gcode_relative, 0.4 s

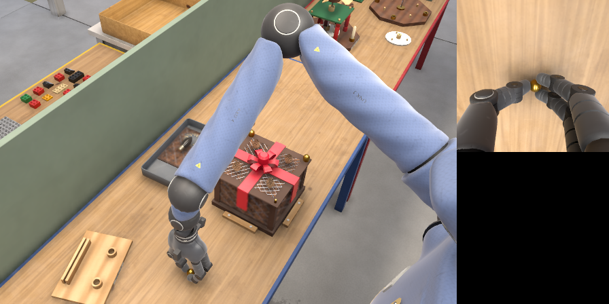R 628 57 23, -1 0 -100, -100 -10 1, 7, tips 0 -15 176, 15 15 177, -15 15 178. Base. Camera 172 504 1161, 41 -56 -72, -79 -61 2

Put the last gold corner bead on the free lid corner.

G91 G1 X0.1 Y-0.2 Z12.4 A0.0 B0.0 C0.0 S0.0
M100 (thumb) 0.0 -2.8 1.3
M100 (index) 0.0 2.0 0.5
M100 (middle) 0.0 2.7 1.3
